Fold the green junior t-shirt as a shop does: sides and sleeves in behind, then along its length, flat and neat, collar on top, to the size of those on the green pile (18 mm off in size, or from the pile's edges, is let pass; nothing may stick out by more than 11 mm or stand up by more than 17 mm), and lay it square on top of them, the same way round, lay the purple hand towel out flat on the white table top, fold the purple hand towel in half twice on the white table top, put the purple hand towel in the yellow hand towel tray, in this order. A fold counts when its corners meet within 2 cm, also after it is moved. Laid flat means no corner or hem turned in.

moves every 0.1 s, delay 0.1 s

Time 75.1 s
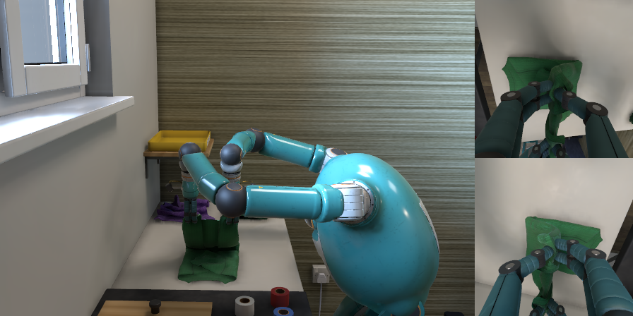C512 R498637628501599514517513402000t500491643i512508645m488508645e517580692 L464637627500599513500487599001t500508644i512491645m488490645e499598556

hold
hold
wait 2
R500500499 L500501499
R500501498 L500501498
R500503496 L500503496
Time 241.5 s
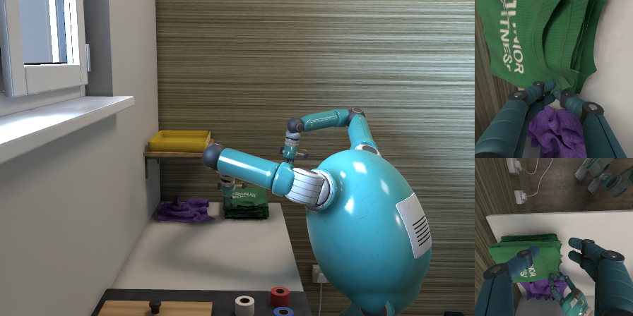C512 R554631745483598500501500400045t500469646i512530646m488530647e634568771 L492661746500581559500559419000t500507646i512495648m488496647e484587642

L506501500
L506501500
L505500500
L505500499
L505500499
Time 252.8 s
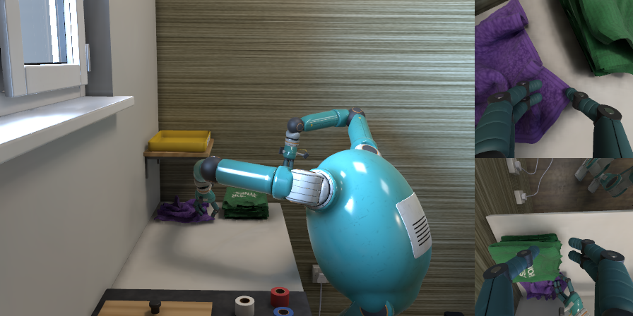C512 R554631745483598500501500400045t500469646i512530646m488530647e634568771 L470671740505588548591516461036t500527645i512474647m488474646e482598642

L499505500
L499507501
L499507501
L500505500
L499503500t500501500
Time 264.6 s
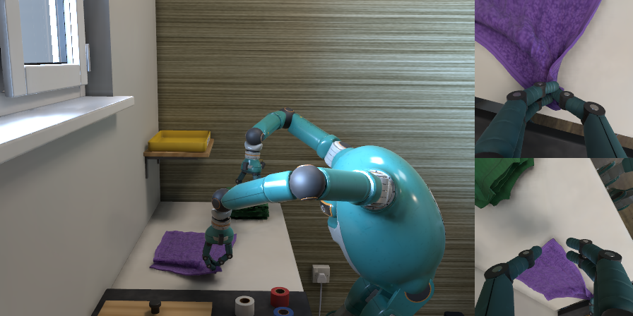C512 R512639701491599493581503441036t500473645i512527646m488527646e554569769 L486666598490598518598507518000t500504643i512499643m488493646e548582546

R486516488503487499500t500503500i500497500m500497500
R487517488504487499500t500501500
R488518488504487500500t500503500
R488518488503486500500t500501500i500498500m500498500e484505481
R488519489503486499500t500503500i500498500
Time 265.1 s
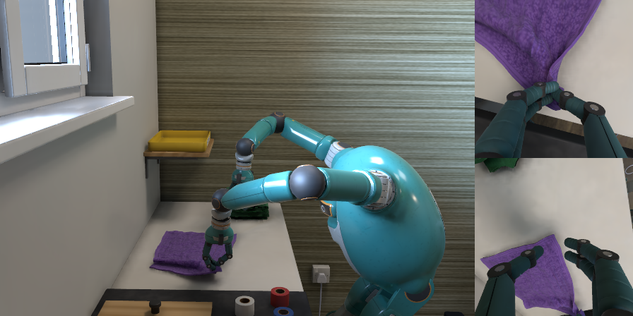C512 R505647695494600498592505461031t500476645i512524646m488524646e546572761 L486666598490598518598507518000t500504643i512499643m488493646e548582546

R488519489503487499500t500500501
R489520490502488499500t500503500i500498500m500498500
R490521491500488499500t500499500i500501500m500501500
R490523491500489499500t500500499i500499500m500499500
R490524491500489498500t500501500m500501500
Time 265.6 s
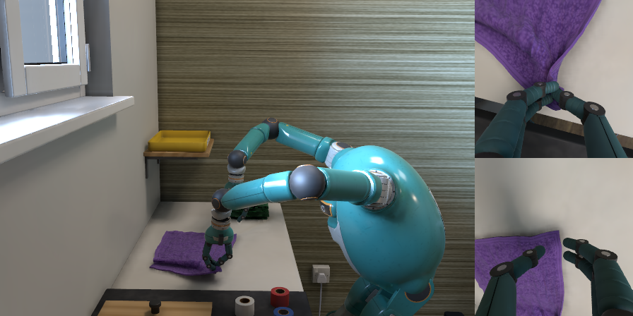C512 R499659690496600500599503484028t500478645i512522646m488523646e538578752 L486666598490598518598507518000t500504643i512499643m488493646e548582546

R491523492500490498500t500501500m500499500
R493520494500491499500
R495517495500493499500t500499500
R496514496500495499500t500499500m500501500
R497509497500496500500m500499500
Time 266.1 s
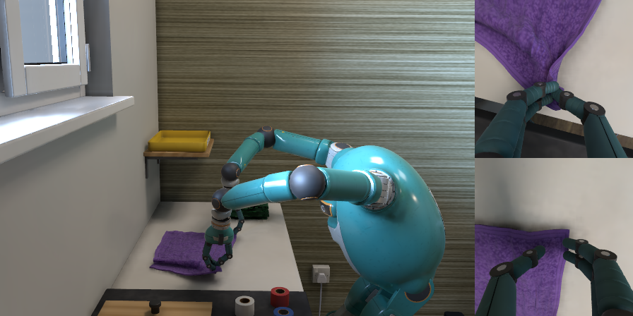C512 R495670686500600500600500500027t500478645i512521646m488522646e533586746 L486666598490598518598507518000t500504643i512499643m488493646e548582546

R498505499
R500502500500499500500t500501500
hold
hold
R500500500
R501504500
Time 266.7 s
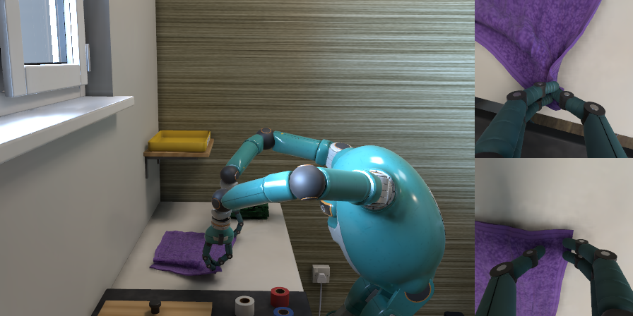C512 R495672686500600500600500504026t500478645i512521646m488521646e533588745 L486666598490598518598507518000t500504643i512499643m488493646e548582546

R502508501
R504509502
R503508502
R502507501
Rm500501501
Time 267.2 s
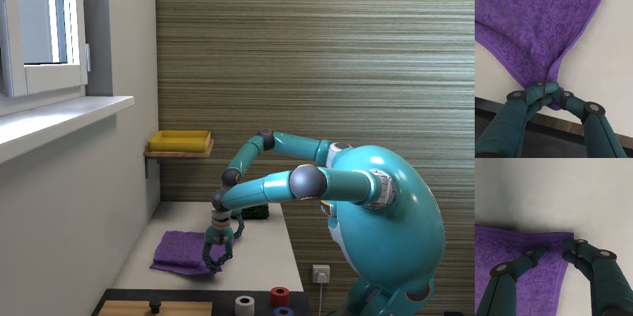C512 R496674686500600500600500504025t500478645i512521646m488520646e533589745 L486666598490598518598507518000t500504643i512499643m488493646e548582546

R501505501i500501501
R501504501
hold
R501503501
Rt500500501
hold
Rt500503499i500498500m500498500
R500504501t500507498i500495499m500495499
R499503501t500511496i500492498m500492498
Rt500511496i500491497m500491497
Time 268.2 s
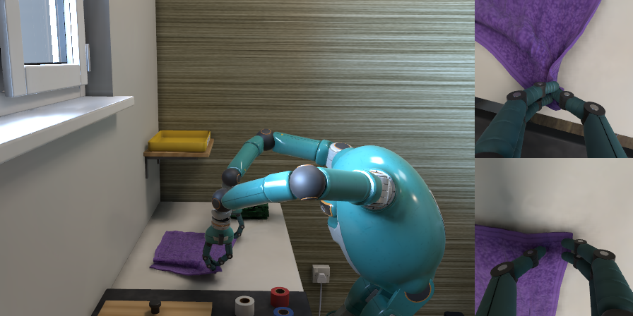C512 R496674686500600500600500504021t500480645i512519646m488518646e533589745 L486666598490598518598507518000t500504643i512499643m488493646e548582546

R499503501t500510497i500492498m500492498
R498502501m500494499
R498502500
R499503500i500497500
Rt500502500
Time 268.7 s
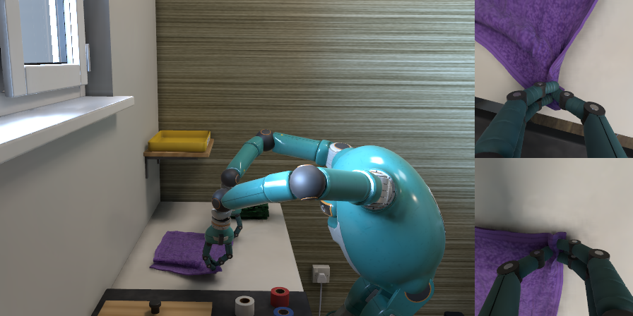C512 R495675686500600500600500504001t500491642i512510643m488509644e532590745 L486666598490598518598507518000t500504643i512499643m488493646e548582546

R499503500
R498503500t500503500i500497500m500497500
Rt500505498i500495499m500496499
R498503501t500506498i500494499m500494499
Rt500508497i500493498m500493498
R498504500t500509496i500492497m500492497
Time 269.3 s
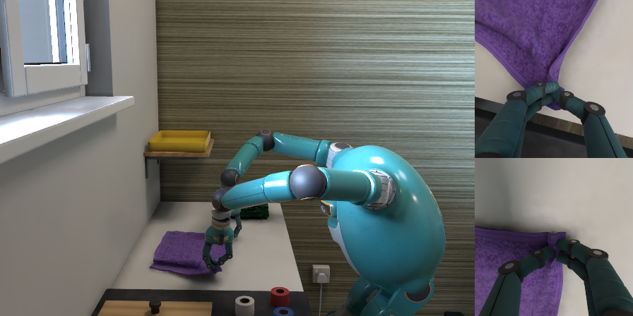C512 R495675686500600500600500504000t500492642i512509644m488508644e532590745 L486666598490598518598507518000t500504643i512499643m488493646e548582546

Rt500512494i500490496m500490496
R498503501t500512494
Rt500513494i500489496m500489496
Rt500514493i500488496m500488495
R499503501
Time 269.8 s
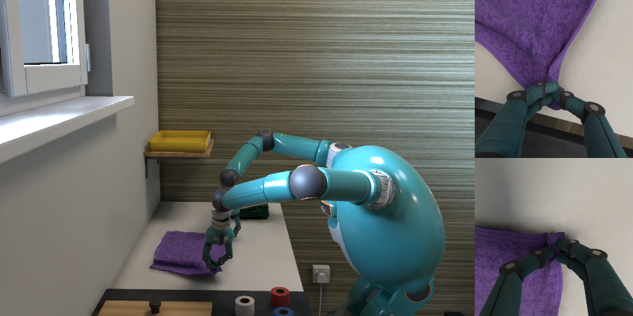C512 R494675686500600500600500504000t500493642i512508644m488508644e532590745 L486666598490598518598507518000t500504643i512499643m488493646e548582546

Rt500515492i500488495
Ri500488495
hold
Rm500487495
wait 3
R498502500 L499499500
R498500500 L499498500
R497495501500500501500 L498496500499501501500
R496490501500500502500i500488495 L498493500498502501500
R494485500500501502500 L498490500498503501500
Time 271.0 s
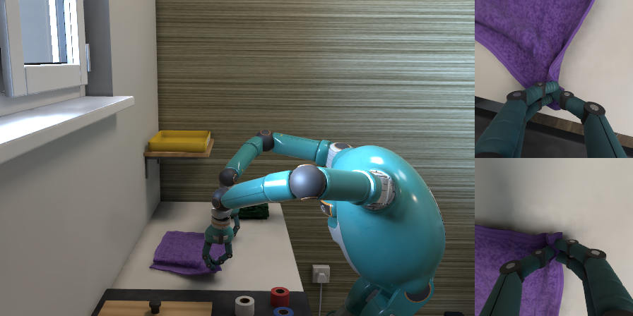C512 R493674686500600500600500504000t500493643i512507644m488507645e532590745 L486665598489598517598508517000t500504643i512499643m488493646e548582546

R493481500500501503500 L497488500497503502500
R492477500500501503500 L496485500496503502500
R491474500501500503500t500516492 L495482501496504502500
R489472500501500504500 L494481500496505502500
R489472500500501504500i500488495 L494480500496505502500
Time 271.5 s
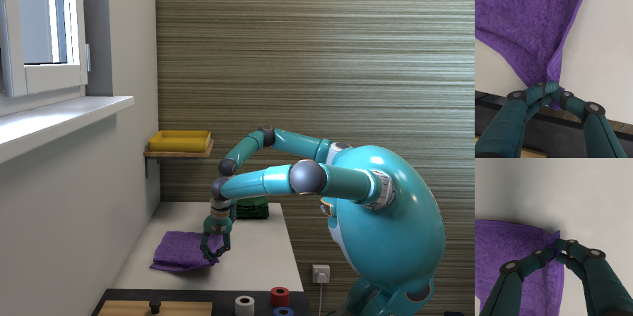C512 R489663686494600500600506503000t500492643i512507645m488507645e533584745 L484658598487598512599512510000t500504643i512499643m488493646e548579547

R489472500500501504500m500487494 L494479500496504503500
R489472500500500505500i500487494 L494478500497504504500
R489472500500500505500 L493478500497503504500
R489472500500501505500 L493477499497503505500
R489472500500501505500 L493477500497503505500e504489502
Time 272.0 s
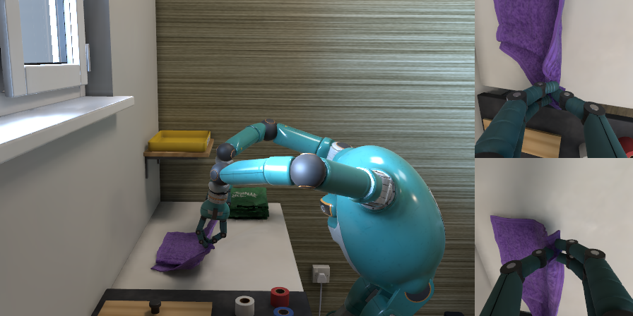C512 R482646686485599500599515502000t500493643i512507645m488507645e536576745 L480645598481598507598519501000t500504643i512499643m488493646e549574548

R489473500500500506500e504486498 L493477500498503504500e503489503
R489473499500500506500e504485497 L493476500498503504500e503491502
R489472499500500506500 L492475499498503505500e503491502
R489474499500500505500 L492476499497503505500
R488473500500500505500 L491474499497503505500
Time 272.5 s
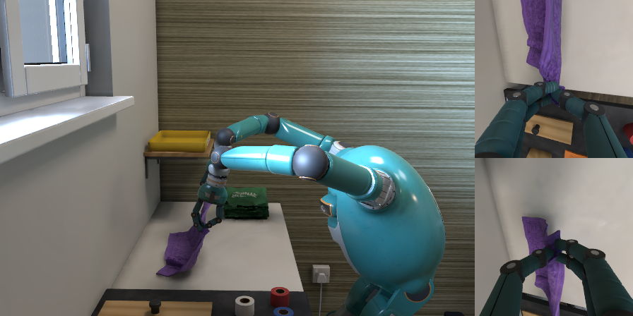C512 R476631686475597500597525501000t500493643i512507645m488507645e538570743 L476632597473596504596527495000t500504643i512499643m488493646e550569550

R488473499500501505500 L491474500497503505500
R489474499500501506500 L492475500498503505500
R489474499500500506500 L492474500498503504500
R489475500500500505500 L491474499498503504500
R490479499500500504500 L492477500498503504500
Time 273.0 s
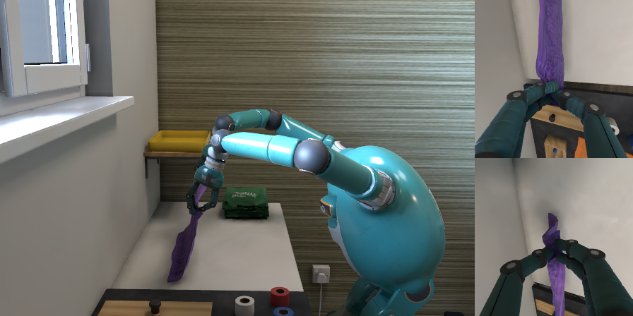C512 R470618686466594500594534501000t500493643i512507645m488507645e539566742 L471619597465594502593535488000t500504643i512499643m488493646e551566551

R491482499500500504500 L493480499498502504500
R494486499500500503500 L494485499498502503500
R495489499500500503500 L496488499
R496493500 L497491500499501501500
R498496500 L498495500
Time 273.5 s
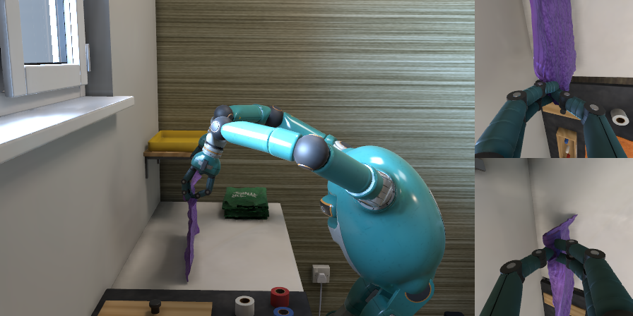C512 R466608685460592500592540501000t500493643i512507645m488507645e539563739 L467609597460592500591539483000t500504643i512499643m488493646e551563553

R499498500 L499498501500500501500
hold
hold
hold
hold
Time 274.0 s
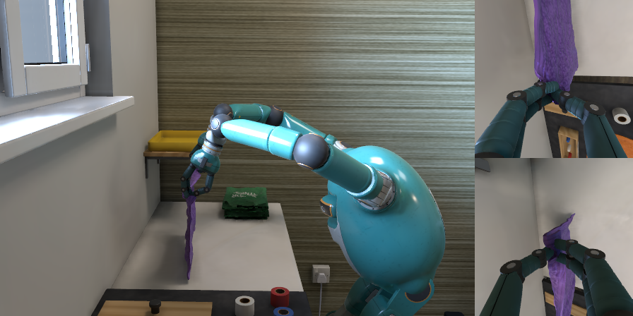C512 R465607685459591500591541501000t500493643i512507645m488507645e539563739 L467607597459591500590540483000t500504643i512499643m488493646e551563554

hold
hold
hold
hold
hold
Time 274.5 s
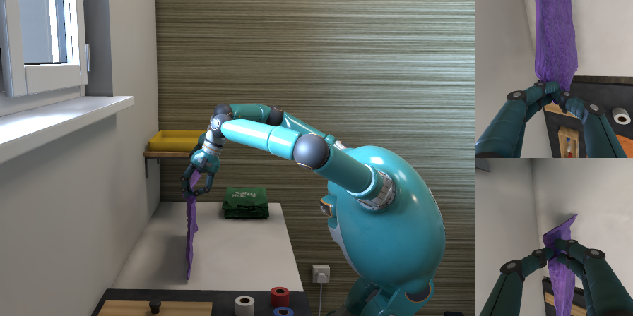C512 R465607685459591500591541501000t500493643i512507645m488507645e539563739 L467607597459591500590540483000t500504643i512499643m488493646e551563554

hold
hold
hold
hold
hold
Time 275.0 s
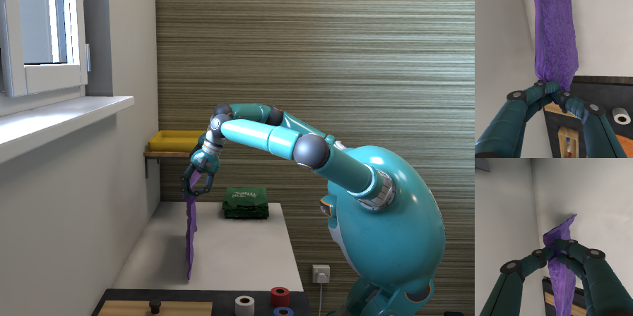C512 R465607685459591500591541501000t500493643i512507645m488507645e539563739 L467607597459591500590540483000t500504643i512499643m488493646e551563554

hold
hold
R501500500 L501500500
R503501500 L502501500
R505502501 L505502500500501499500e503497499
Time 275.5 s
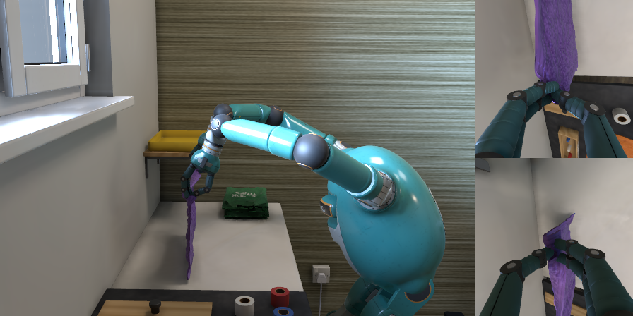C512 R465607685459591500591541501000t500493643i512507645m488507645e539563739 L467607597459591500590540483000t500504643i512499643m488493646e551563553

R506503501e503497504 L507503500499501499500
R509504501500501499500 L509504500499502499500
R511505501 L511505500499502499500
R513508502500500498500 L513507500499502499500
R515509502 L515508501499503499500
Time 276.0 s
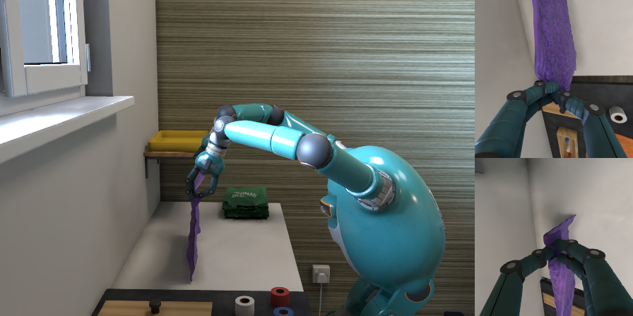C512 R470610686460592500592540500000t500493643i512507645m488507645e541562743 L472610597461592500590538480000t500504643i512499643m488493646e554562551

R518510502500500498500 L517509502499503498500
R520511502500500498500 L519511502499503497500
R521513502500500497500 L521513502498504497500
R521515503 L522515501498505497500
R521516503500500497500 L521516501499504497500
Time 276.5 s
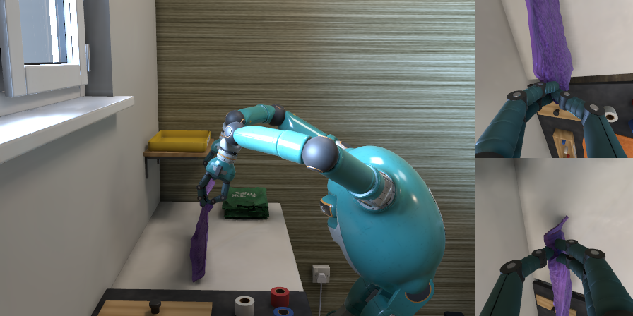C512 R479615687463593500593537500000t500493643i512507645m488507645e543563748 L481615598464593500590535473000t500504643i512499643m488493646e556564547

R521516503499500497500 L521517501499504497500
R520517502499500496500 L520518502498504497500
R519518502500500496500e503501506 L519518502499505496500e504501495
R518520502500500496500 L518519501499505495500
R517520502500500496500 L518520501499504496500
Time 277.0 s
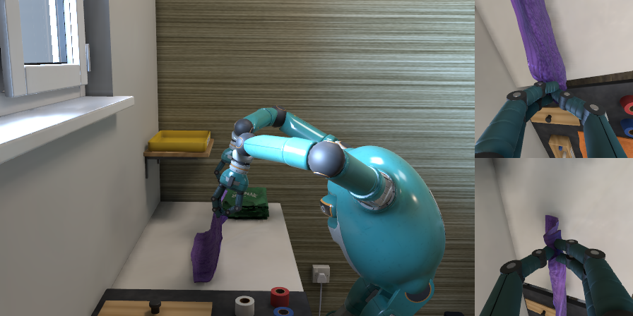C512 R490625688469595500595531500000t500493643i512507645m488507645e545564753 L492624599469595500589529465000t500504643i512499643m488493646e560566543

R517522502500501496500 L517522501499504496500
R517521502500500496500 L516522501499505496500
R517522502500500496500 L517522501499505496500
R516523502500500496500 L517523501499504495500
R516523502500500496500 L516522502499504495500
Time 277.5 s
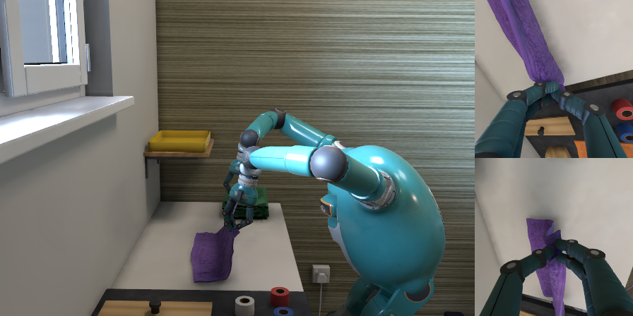C512 R501638689476597500597524499000t500493643i512507645m488507645e545569757 L503637600477597501587521456000t500504643i512499643m488493646e560569540

R516523502500500496500t500516491 L516523502499505496500
R517522502500500496500 L516523501499505496500e499504499
R517522501500500496500e499505502 L517522501499504496500e499502500
R517522502500500496500 L517521502499504496500
R517521502500500496500 L517521501499504496500
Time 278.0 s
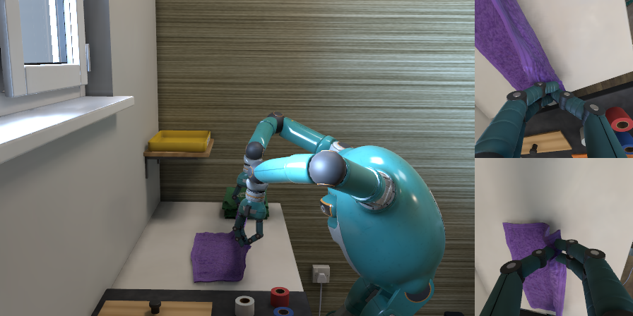C512 R510650690483599500599517499000t500493643i512507645m488507645e544573758 L512650601485599500585513449000t500504643i512499643m488493646e559572540

R518522502500500496500 L518522501499505496500
R518520501500500496500 L519521501499505496500
R519521501500500496500 L519521501500505495500
R519521502500500496500 L519521501500505494500
R519521502500500496500 L519520501500505495500
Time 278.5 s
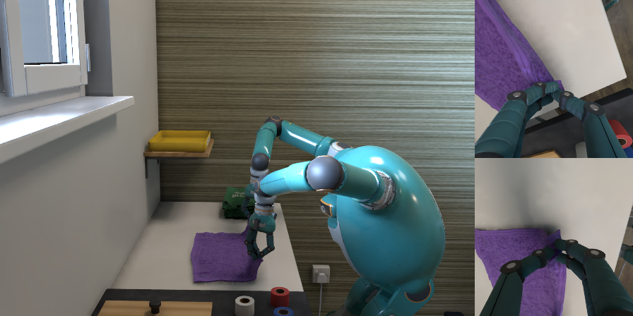C512 R519661691490599500599510500000t500493643i512507645m488507645e543577759 L522660602493600500581506442000t500504643i512499643m488493646e558575539

R520519502500500496500 L520519502500505495500
R520516501500500497500e499505500 L519516501500505495500e495504504
R518512501500500497500e499503501 L518512501499505496500
R517510502e499502501 L517509501500504497500
R516508502500500498500 L516508501500503497500
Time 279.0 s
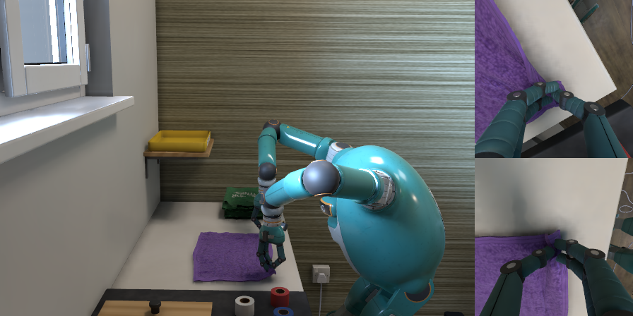C512 R531671692497600500600503499000t500493643i512507645m488507645e541582759 L533670602502600500575498433000t500504643i512499643m488493646e556579540

R514504501500500498500 L514505501500503497500
R512504501500500498500 L512504501500503498500
R510503501 L510503501500502498500
R508502500 L508502500500502498500
R505501500500500499500 L505501500
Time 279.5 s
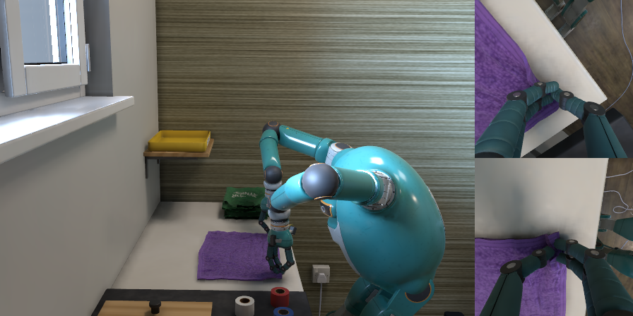C512 R538673693499600500600501500000t500493643i512507645m488507645e541583760 L539673603506600500572495430000t500504643i512499643m488493646e555580540

R503501500 L503501500
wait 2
L500500500
hold
Lt500485492
R501500500t500511495i500492496m500491496 L501500500t500490495i500504498m500511495
R502500500t500499500i500501500m500501500 L501500499t500501500i500495501m500501499
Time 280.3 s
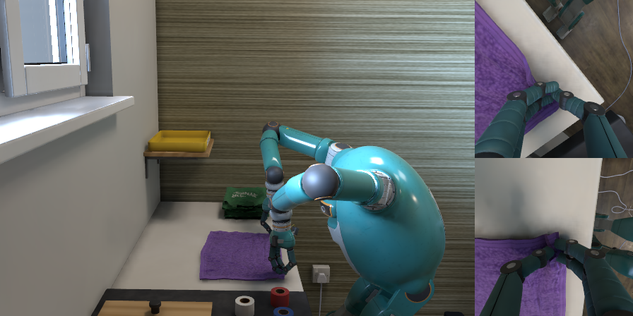C512 R539673693500600500600500500000t500493643i512507645m488507645e541583760 L541673603507600500571495429000t500504643i512499643m488493646e555580540

R502500500t500492502i500508501m500507501 L502500498t500510503i500488503m500495501
R502500500t500490503i500508502m500508502 L502500498t500510503m500494501
R502500500t500488502i500511501m500510501 L502500498t500514503i500488503m500491501
R502500500t500494501i500506501m500506501 Lt500507501
R502500500t500495500i500505500m500505500 L502500498t500506500i500489501m500490500
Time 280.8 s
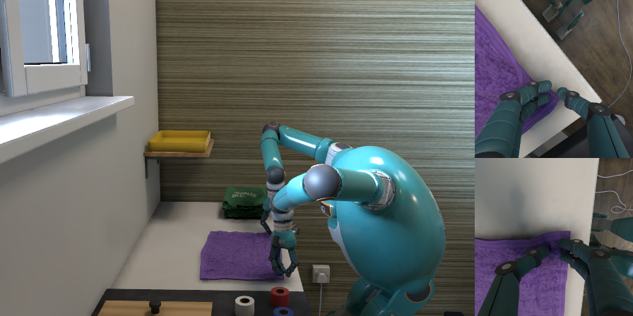C512 R540673693500600500600500500017t500482646i512516646m488516647e541583760 L542673602507600500571495429013t500516646i512487646m488485647e556580539

R502500500t500497500i500504500m500504500 Li500495500m500495499
R502500500t500496500i500504500m500504500 L502500498t500505500i500494500m500495500
R502500500i500504500m500504500 Lt500504500m500498500
R502500500t500496500i500504500m500504500 L502501498t500505500i500495500m500497500
L502500498
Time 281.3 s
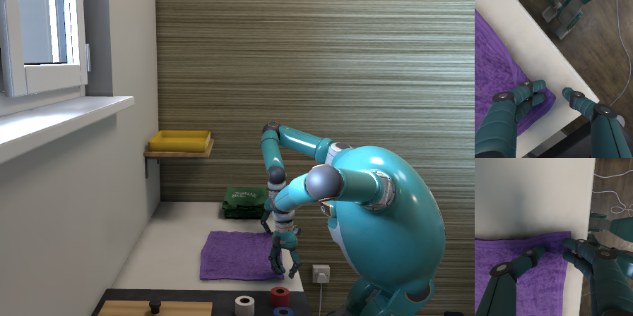C512 R541673693500600500600500500029t500477646i512523646m488522647e541583760 L543673601507600500571495429028t500523646i512478647m488478647e558580538

R500497500t500498500 L500497499
R500494500 L499493500i500499500m500499500e502493501
R499488500 L498488500
R497483500 L496483500
R494479500 L494479500500499500500
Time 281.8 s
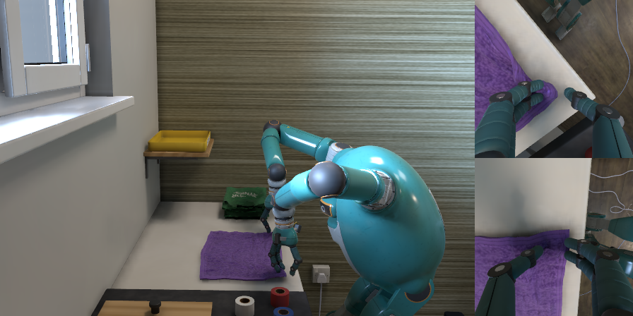C512 R541668693500600500600500500032t500475646i512524646m488524647e543580761 L542668601507600500571495429032t500525646i512476647m488476647e560577537

R492478500t500501500i500499500 L492477500500498501500m500501500
R489478500 L489478500500495501500
R487479500i500499500m500499500e506487502 L487480500500493501500t500499500i500501500
R485481500 L484481501500491502500
R482482500t500501500 L481482500500491502500
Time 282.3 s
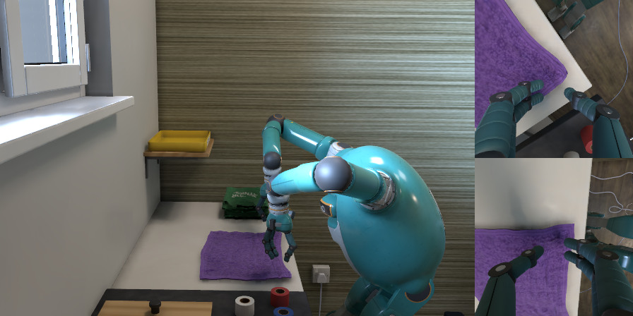C512 R535658693500600500600500500031t500476646i512524646m488524647e546575762 L537657601505600500576496436031t500525646i512477647m488476647e563574536

R479483500i500499500 L478483500499491502500m500501500
R477483499i500500501 L476484500499491501500t500499500
R475485500i500499500m500499500 L473485500500491502500e494493508
R474487499 L472487500500491502500e494492508
R475490499500499501500 L474491501500492502500
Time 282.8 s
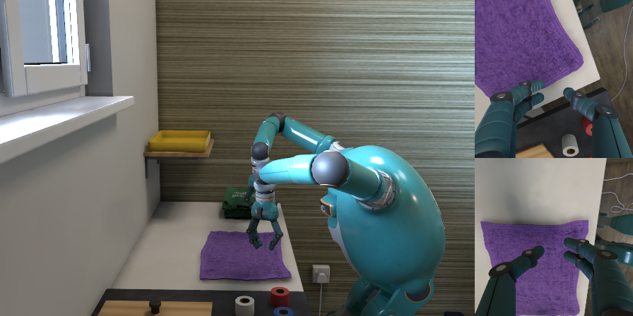C512 R523649692500600500600500499029t500476646i512523647m488523647e546572761 L524648601502600501587499450029t500523646i512477647m488477646e561571539

R479493500i500499500 L478494500500494501500t500499500
R485495500500500500500 L484496500500496501500t500499500i500501500m500501500
R491498500 L490498500500498501500t500501500
R495499500 L495499500t500501500
hold
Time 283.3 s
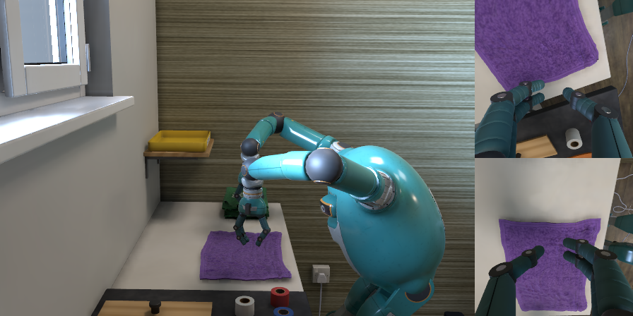C512 R514646692500600500600500500028t500476646i512522647m488522647e544572759 L514646601500600500591500458028t500523646i512478647m488478646e558570542

hold
hold
B496502500
B484506501
B469511503
B458514505
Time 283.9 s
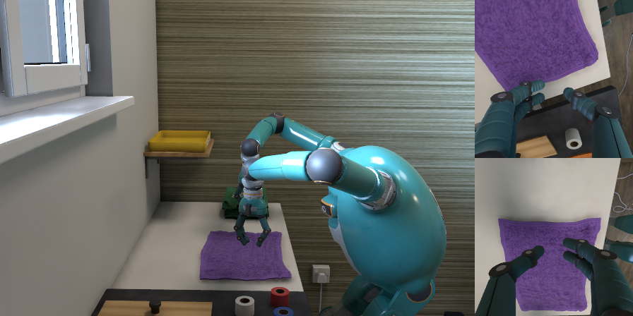C512 R516646691501600500600499500028t500476646i512522647m488522647e547572757 L516646600500600500591500458028t500524646i512478647m488478646e560570541

B455515505
R501500500 B460514504
B474509503
hold
hold
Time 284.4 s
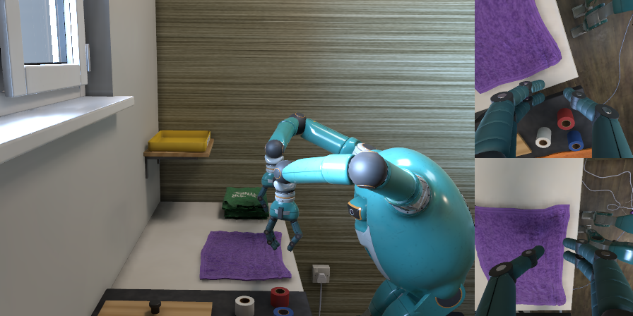C512 R538645681499600500600501502028t500476646i512522647m488522647e566572749 L540645590499600501591501459028t500524646i512478647m488478646e583570532

B500500500
R497500501 L497500501
R499498501 L498499500500499500500
R492500504 L491500503500498500500
R484503508 L483502507500497500500
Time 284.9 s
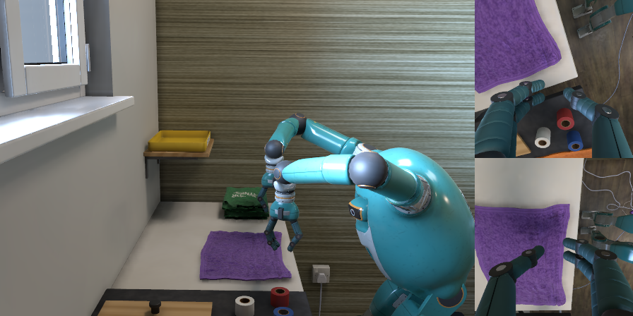C512 R537645682500600500600500502028t500476646i512522647m488522647e566572749 L538645590500600501592500460028t500524646i512478647m488478646e583570533

R479502510 L478502509500496500500
R477501511 L476502509500496500500
R474503511 L472503509500495500500
R471506512 L468505510500494500500e480503521
R470508512500501500500 L467507511500494500500e479503524
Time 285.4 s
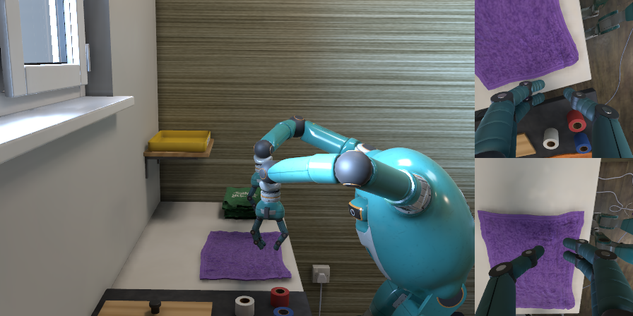C512 R524647688500600500600500502028t500476646i512522647m488522647e565576748 L524647595500600500595500468028t500524646i512478647m488478646e572572543

R471508512 L469508510500494501500
R472509511 L470509509500494501500
R473511510t500501500 L470510507500494500500t500499500
R473511508 L471510507500494500500
R473512507 L472512506500494500500
